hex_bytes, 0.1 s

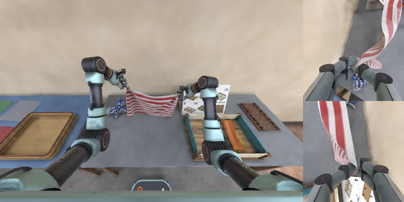R 198 506 509, -34 82 46, 6 -47 88, 0, tips 0 -5 146, 12 4 148, -12 4 147. L -176 409 516, 28 81 51, 24 45 -86, 0, tips 0 6 146, 12 -1 146, -12 0 146. Base. Head 0 48. Camera 852, 0 74 67, 100 0 0

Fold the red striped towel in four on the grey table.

8098387967E97957C5FFF8008008008008008008008008007A284D8568087C68B0FF0800800800800800800800800800800800800800800
